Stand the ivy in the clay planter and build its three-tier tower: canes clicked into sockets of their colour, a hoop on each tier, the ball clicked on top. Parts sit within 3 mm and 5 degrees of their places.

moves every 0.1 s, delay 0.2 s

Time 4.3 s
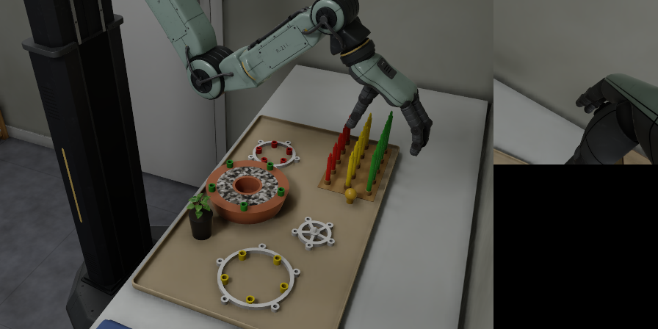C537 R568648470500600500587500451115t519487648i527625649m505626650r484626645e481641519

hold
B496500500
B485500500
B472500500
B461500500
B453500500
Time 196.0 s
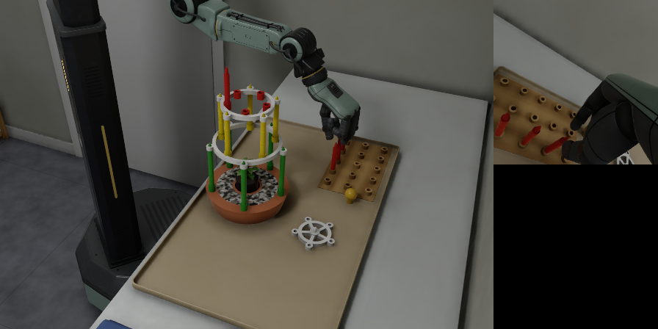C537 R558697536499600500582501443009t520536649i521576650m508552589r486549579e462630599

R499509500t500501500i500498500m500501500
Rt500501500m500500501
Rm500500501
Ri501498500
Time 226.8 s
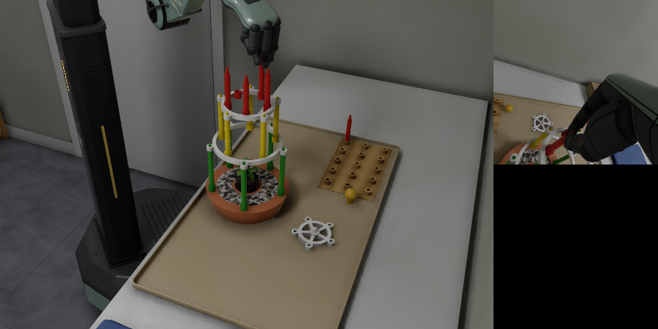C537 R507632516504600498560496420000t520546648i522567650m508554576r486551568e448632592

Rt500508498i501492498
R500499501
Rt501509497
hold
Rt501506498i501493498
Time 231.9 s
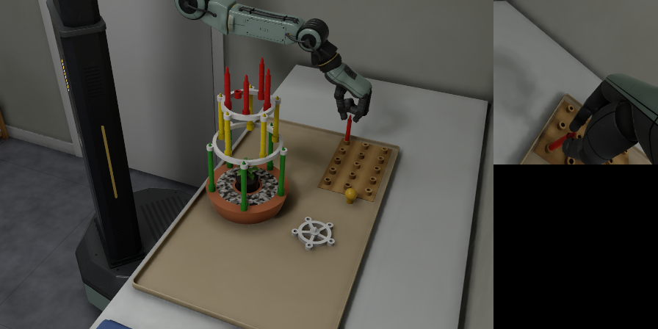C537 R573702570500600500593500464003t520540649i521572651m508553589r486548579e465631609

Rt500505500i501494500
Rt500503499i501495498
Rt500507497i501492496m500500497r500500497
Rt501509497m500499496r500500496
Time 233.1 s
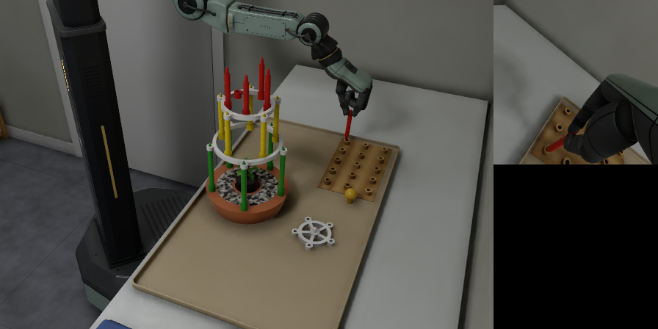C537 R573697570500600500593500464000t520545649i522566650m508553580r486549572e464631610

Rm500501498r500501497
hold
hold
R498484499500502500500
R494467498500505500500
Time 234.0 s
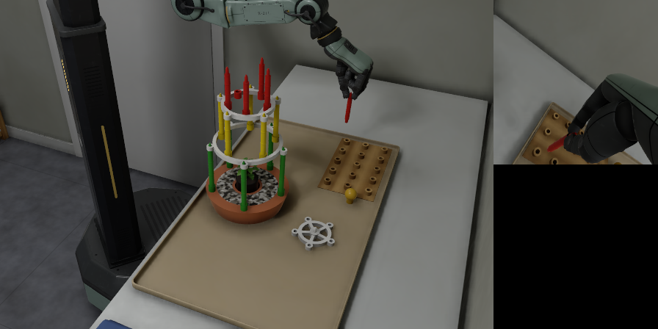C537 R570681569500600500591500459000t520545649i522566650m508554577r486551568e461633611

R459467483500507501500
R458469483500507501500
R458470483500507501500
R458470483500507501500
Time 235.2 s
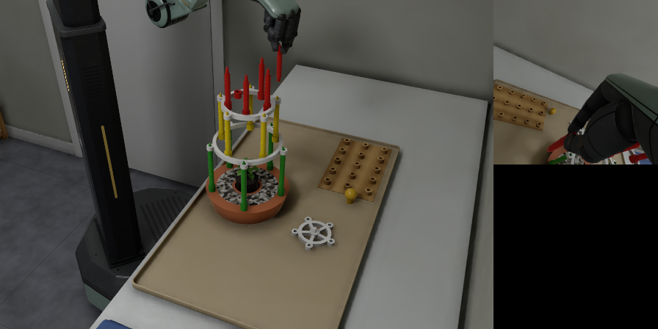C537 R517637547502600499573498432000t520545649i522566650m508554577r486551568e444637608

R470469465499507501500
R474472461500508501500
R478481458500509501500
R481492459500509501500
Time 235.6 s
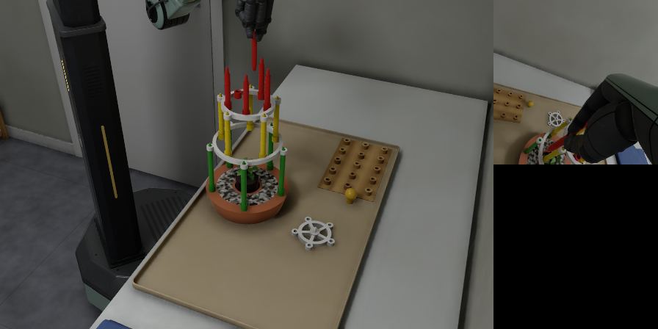C537 R502623534502600498566497424000t520545649i522566650m508554577r486551568e446634597

R487507472499507500500
R494518487499505500500
R498514498499503500500
hold
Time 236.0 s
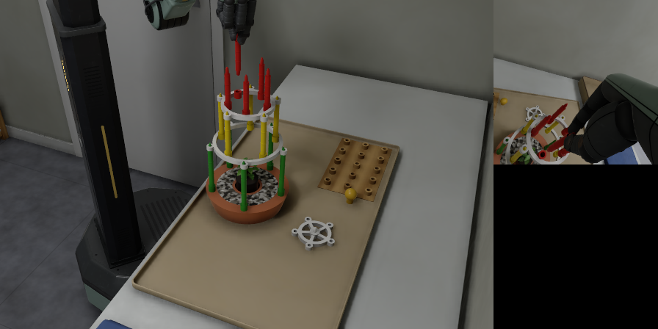C537 R494620517501600499556498417000t520545649i522566650m508554577r486551568e447630587

hold
hold
R500501499
Rt502507498i501493498m500501499r500501500
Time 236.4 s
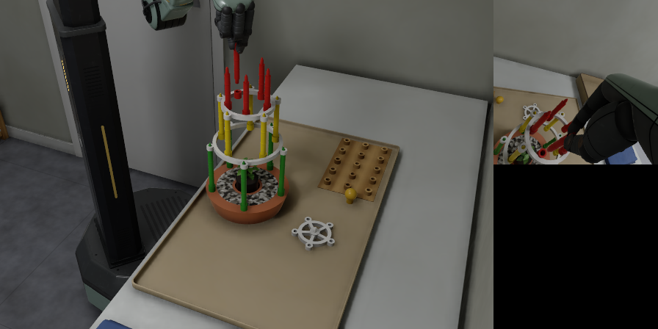C537 R494623517501600498553497416000t520545649i522566650m508554577r486551568e445632590

R500503502
R501508503500500501500
R502511502
R502510501
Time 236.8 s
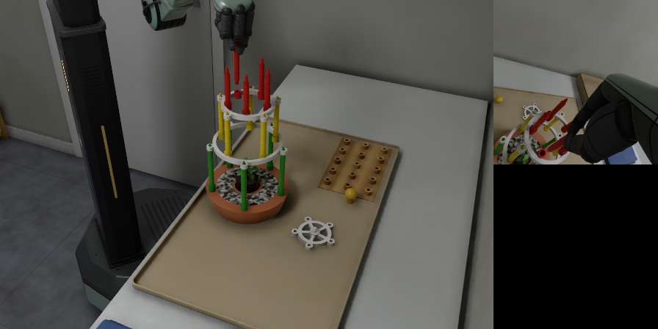C537 R494624517501600498553497416000t520545649i522567650m508554576r486551568e445632590

R501508501
R500507500
R500506500
hold
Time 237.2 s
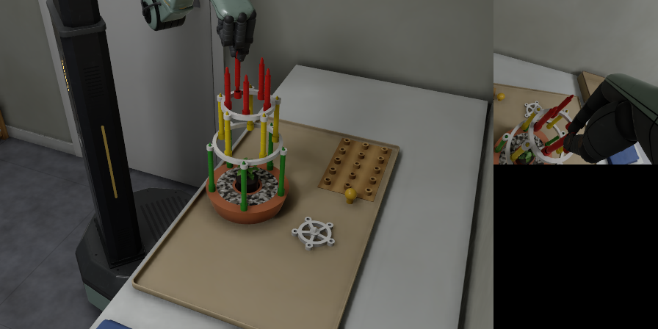C537 R494628517500600498553498416000t520545649i522567650m508555576r486552568e444633593

hold
hold
R500504500t501511496i502488496m500499501
R499509500t502514495i503485495
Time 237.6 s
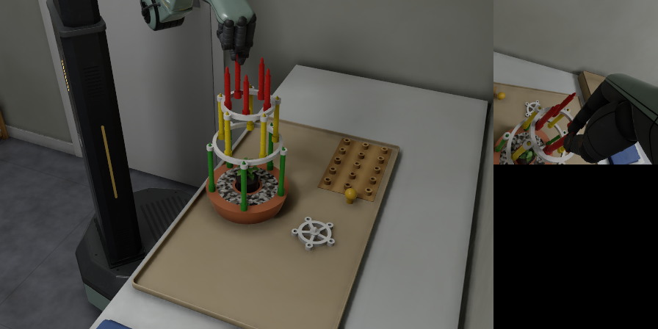C537 R494630517500600498553498416000t520545649i522567650m508555576r486552568e444634594

R499510500
R500510501t502514495i502485494m500500499
R500514501
R500517500t501513496
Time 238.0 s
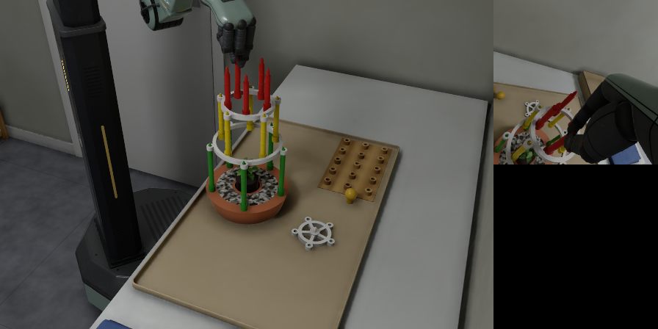C537 R494632517501600497553497416000t520546648i523566651m508554576r486552568e443634596

R500517500t501508498i502490497m500500501
R500515500t500505499i501494499m500500503r500499502
R500510499m500499505r500499504
R500505499
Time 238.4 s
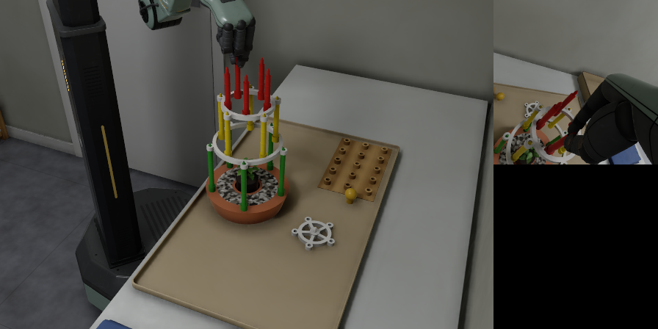C537 R494632517502600496553496416000t520545648i522565650m509554576r486552568e442635597

R500501499m500499503r500499503
R500497500
Rt501508498i501493498m500500502
R500498500t501509497i501492497m500500501
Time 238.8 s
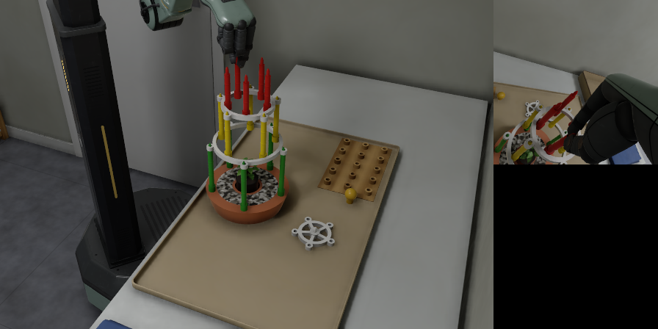C537 R494632517501600497554497416000t519543649i522565651m508553581r486550572e443634596

Rt501509497i502491496m500500499r500500499
Rt501510497i502490496
Rt501511497i502489496m500501498r500501498
Rt501508498i501491497
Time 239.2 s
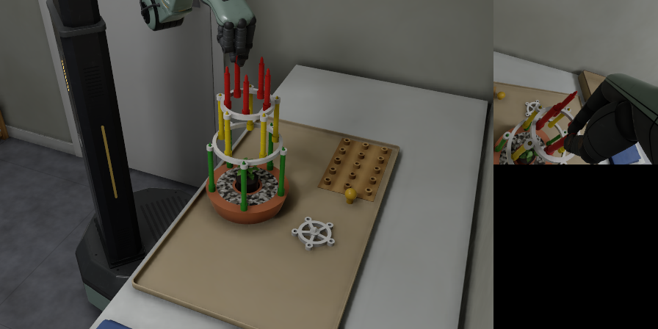C537 R494631517501600498553498416000t519544648i522566650m508552582r486550573e443634595

R499501500t500503499i500497499m500500501r500500501
R500502500t500499500i500501500
R500502500
Rt500499500i500501500
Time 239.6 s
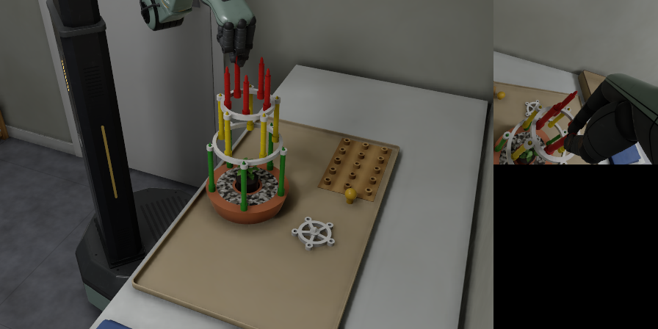C537 R494631517501600498553498416000t519544649i522566650m508553581r487550572e443634595

Ri500501500
R500500500t500497500i500503500
R500499500t500493500i499508500m500500502r500499502
R500495501t500493500m500500505r500499504
R503483504t500497500i499505500m500500503r500499505
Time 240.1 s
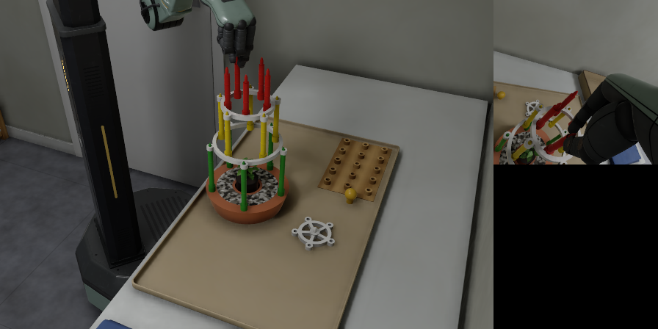C537 R494632517501600498553498416000t519541649i522568650m508553582r487550572e443634595

R508471506m499500503r500499504
R521467504500498500500m499500503r500500503
R535470498500497500500r500500502
R544477489501497500500m500500502
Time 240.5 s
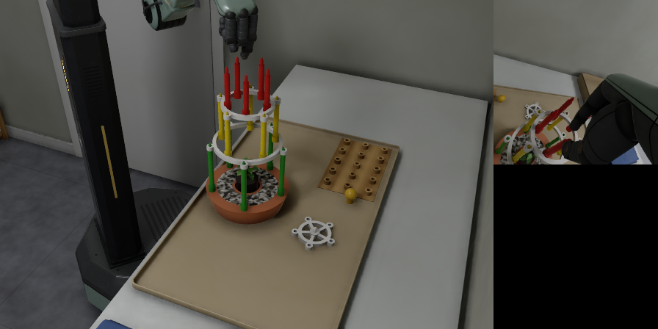C537 R496624519501600497553497416009t519536649i521575650m508553586r487548578e446632592

R548485481501497500500
R549493480500497500500m500500501
R550501483499496499500
R549512490499493499500
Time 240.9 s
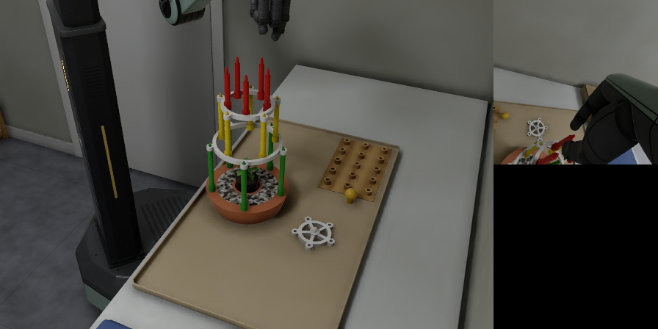C537 R514614514500600499557499418009t519536649i521576650m508552589r487548580e460623581

R548521497499491499500
R546528502499490499500
R540530504499490499500
R530528505499493499500
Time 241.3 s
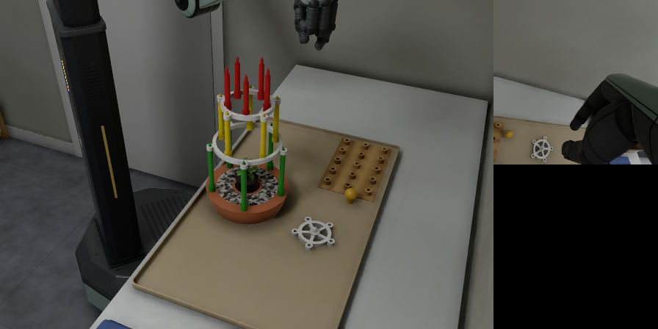C537 R536618510500600499565499424009t519536649i521576650m508552589r487548580e469617578

R521522504500495498500
R510513502
hold
hold
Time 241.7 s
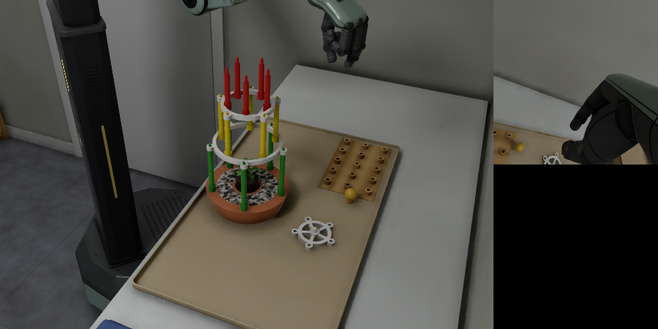C537 R551630511500600499574499432009t519536649i521576650m508552589r487548580e472617580

hold
hold
R500503500
R500507500e500507500
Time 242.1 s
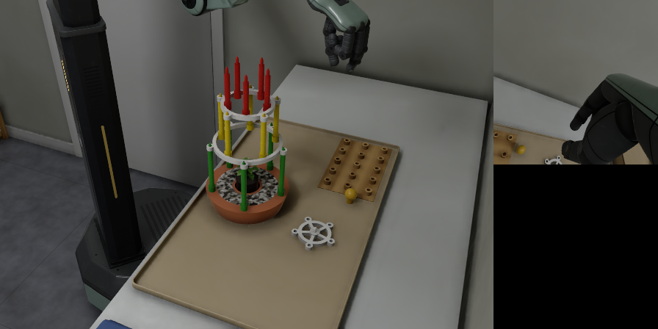C537 R551631512501600499574498433009t519536649i521576650m508552589r487548580e472617581

R499512500e500513500
R500516500e500517500
R500519500e500519500
R500523500e499521501
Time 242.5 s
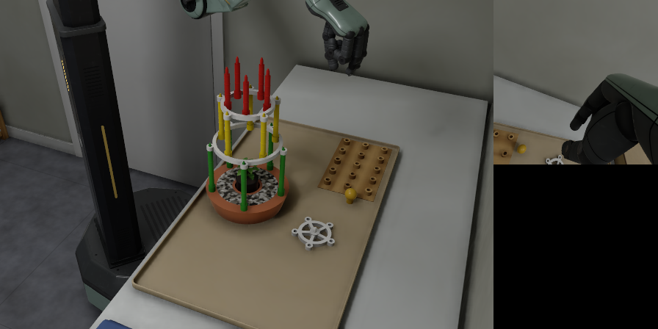C537 R551634512501600499574498433009t519536649i521576650m508552589r487548580e471621581

R500524500e499521502
R500521500e500520501
R500519500e500520500
R500519500e500520500
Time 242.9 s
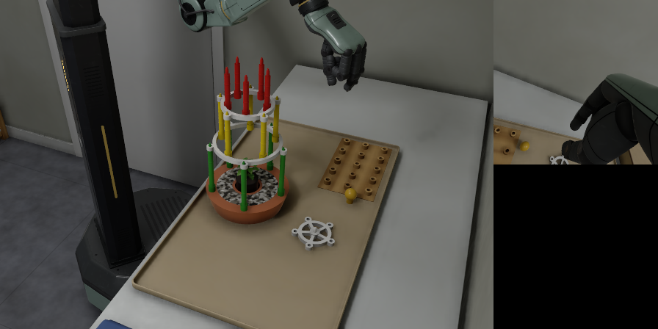C537 R551644511501600499574498433009t519536649i521576650m508552589r487548580e471630581

R500520501e500520501
R500519501e500520501
R500520500e500520500
R500519500e500520500
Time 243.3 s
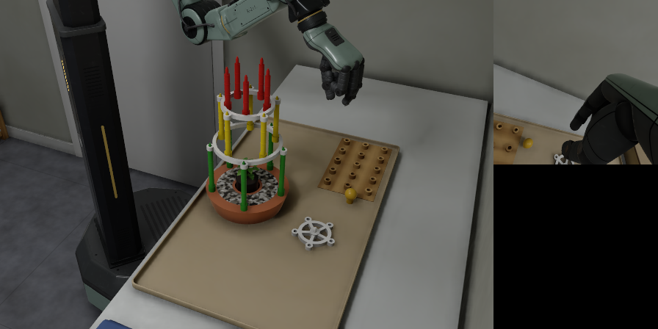C537 R551653512502600499574498433009t519536649i521576650m508552589r487548580e471638582

R499520500e500520500
R500519500e500520500
R500519500e500520500
R500520500e500520500
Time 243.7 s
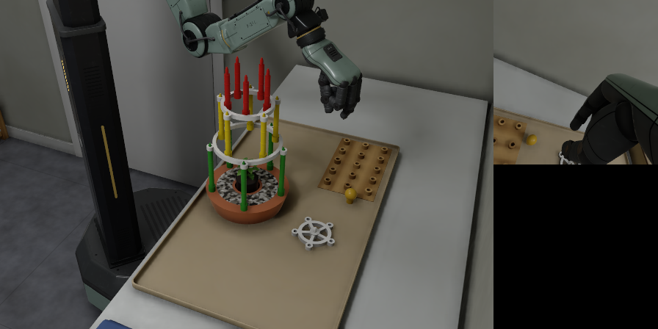C537 R551662512502600499574498433009t519536649i521576650m508552589r487548580e471648582

R500519500e500520500
R500520500e500520500
R500520500e500520500
R500520501e500521501
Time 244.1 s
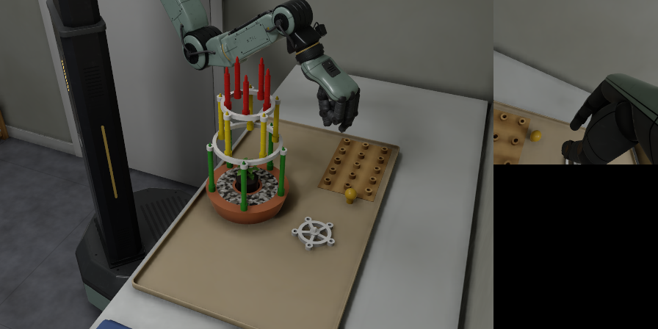C537 R551671511501600499574498433009t519536649i521576650m508552589r487548580e471657581

R500519501e500520500
R500519500e500519500
R500519500e500519500
R499518500e500519500
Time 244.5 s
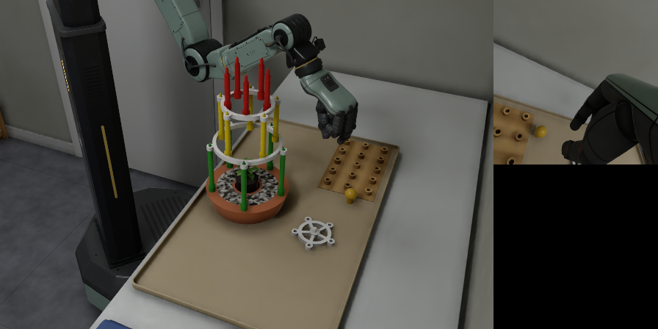C537 R551680512502600499574498433009t519536649i521576650m508552589r487548580e471666582

R499516500e501519500
R500512500e502517498
R500507500e502511499
hold
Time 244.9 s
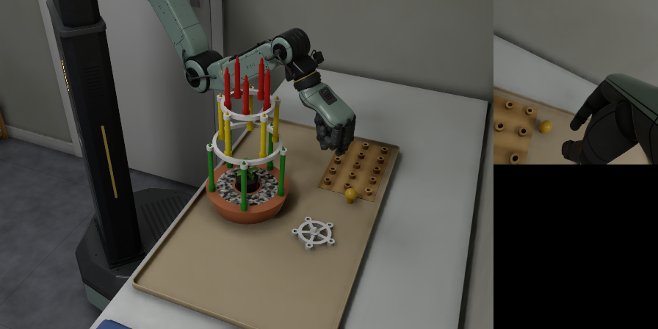C537 R551688512501600499574498433009t519536649i521576650m508552589r487548580e471674581

hold
hold
hold
hold
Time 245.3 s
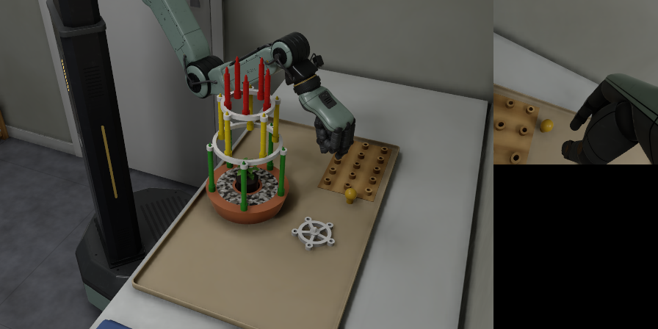C537 R551690511502600498574498433009t519536649i521576650m508552589r487548580e472677581

R498505493497502503500t500501500i500499500
R496510484495503507500
R495514476493505509500t500501500
R493517471491507511500
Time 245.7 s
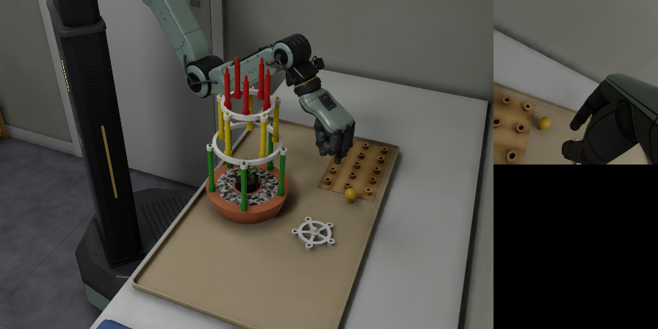C537 R550691509498600496573498431008t519537649i521575650m508552589r487548580e472677581

R492519469490507512500
R492519468490507513500
R492520468490507513500
R492520469490506512500
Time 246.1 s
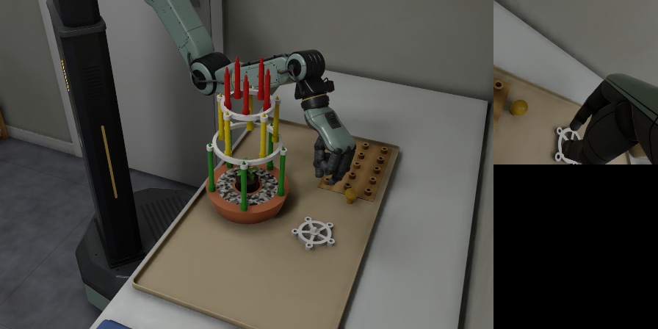C537 R546699495480597484566502424007t519537649i521575650m508552589r487548580e475674579

R492520471490506512500
R493520474490506511500
R496518481491505509500
R498515489493503506500
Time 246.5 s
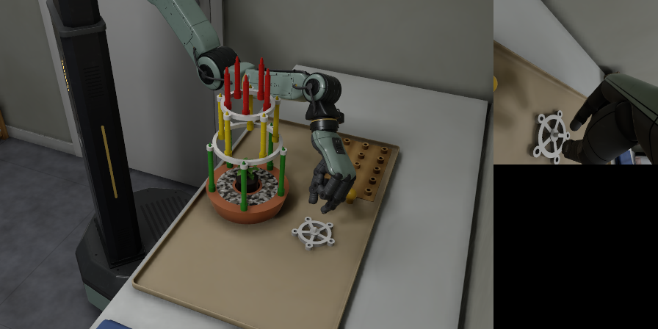C537 R542708481460588475557503418007t519537649i521575650m508552589r487548580e480668576

R499508495496501503500
hold
hold
hold
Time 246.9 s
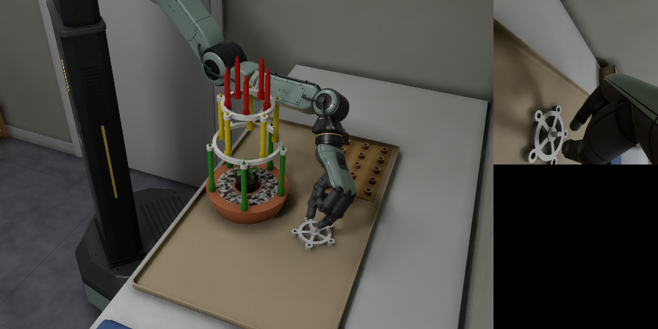C537 R541713477452582470554501416007t519537649i521575650m508552589r487548580e484663574

R500507500
R501513500500501499500
R500512500
R500509500500500500500
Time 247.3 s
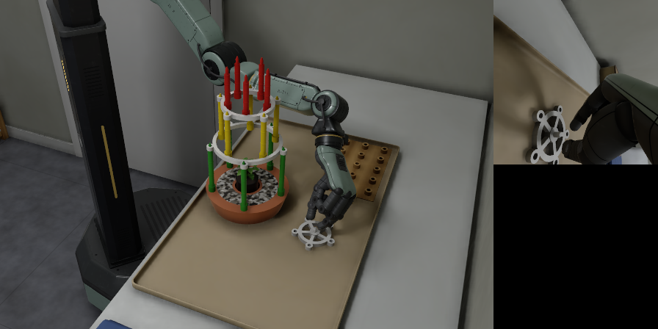C537 R541715477452582470554500416007t519537649i521575650m508552589r487548580e484664575

R500510500
R500509500
hold
R500501500
